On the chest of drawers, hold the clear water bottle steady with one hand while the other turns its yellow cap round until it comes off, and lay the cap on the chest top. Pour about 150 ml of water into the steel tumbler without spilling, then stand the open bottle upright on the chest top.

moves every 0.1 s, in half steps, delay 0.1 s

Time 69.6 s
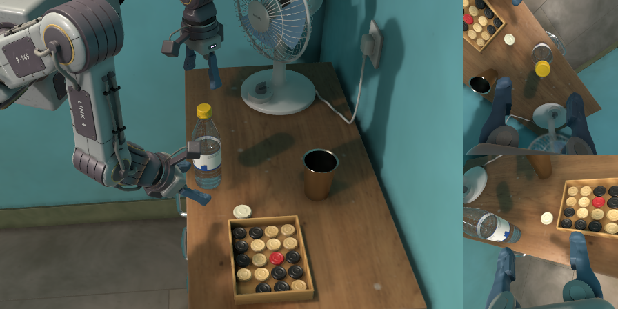C542 R478687440559565549554513417072e449592406 L481652475500600500454500589072e462565526

R482532601511470465500 L501530506500592500500
R477528601510468463500 L501532502499592498500
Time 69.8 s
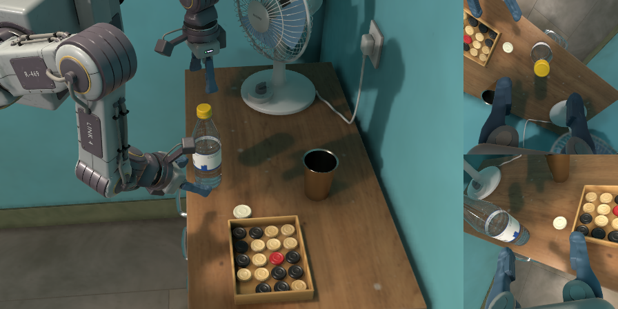C542 R477689446560559554560511421072e452601404 L481654475499600500472500596072e461565524

R473524598511468465500 L501532502499588498500e497506481
R473518589508472468500 L501528502499578498500e500506484
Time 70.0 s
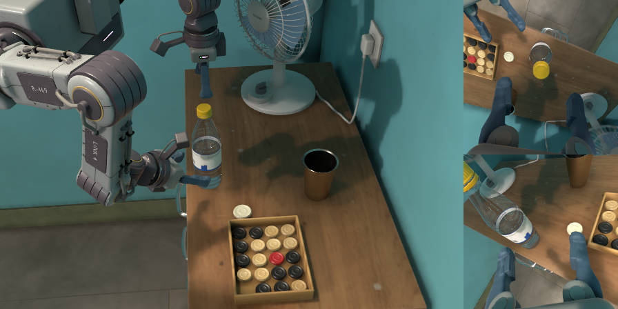C542 R474692457560550562570505428072e454611402 L481657475500600500504500600072e461565522

R478514573508478473500e505586497 L500524500500564500500e501506486
R484508547e500556496 L500514500500542500500e500504491
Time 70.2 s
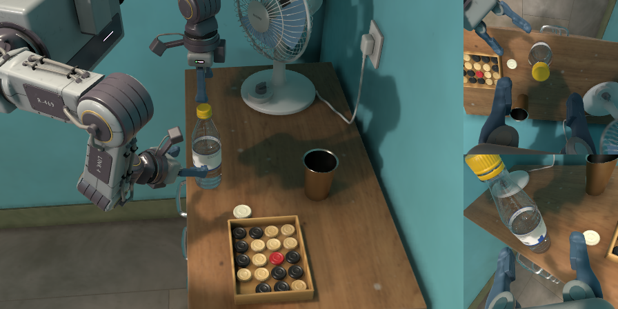C542 R473692461560545566573502432072e455618403 L481659475500600500518500598072e461565521

R493506524e497534495
L500502500500508500500
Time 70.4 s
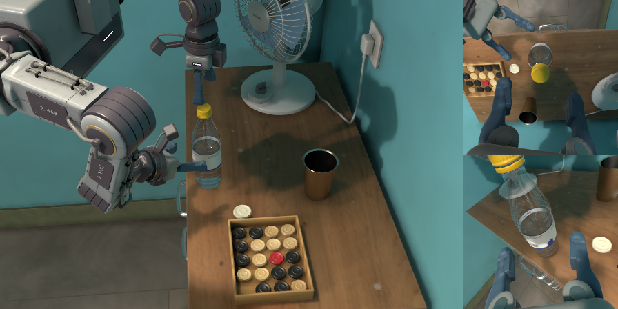C542 R472693464560542568575500434072e455622402 L481660475500600500527500596072e461566521

hold
R498500501500498500500
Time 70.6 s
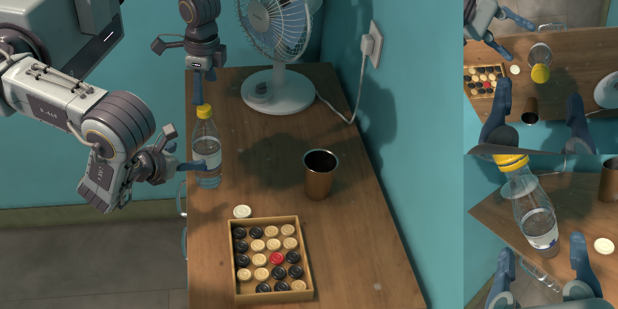C542 R472693464560542568575500434072e455622402 L481660475500600500528500596072e461566521

hold
hold
R500500500
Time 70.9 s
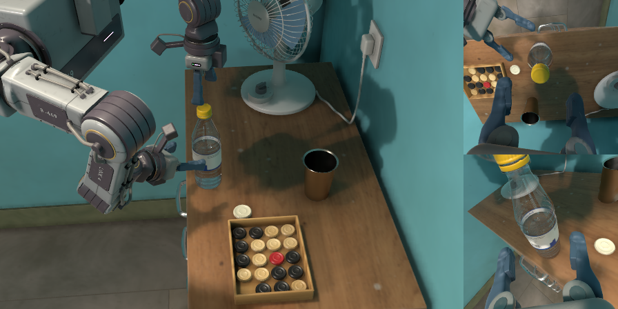C542 R472693464560542568575500434072e455622402 L481660475500600500528500596072e461566521

R505506504 L500504500500500500478
R512514514 L500512500
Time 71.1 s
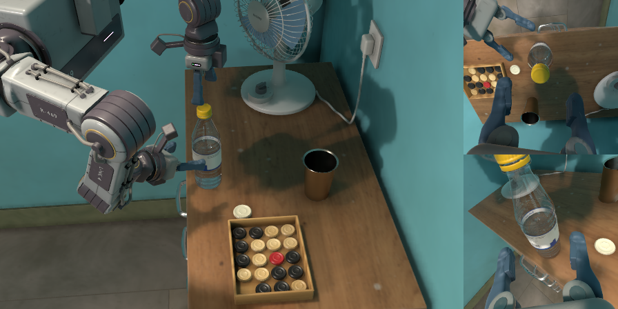C542 R472693465559542568575500434072e455622402 L481660475500600500528500596069e461566521

R520524524 L500522500
R527532533 L500528500
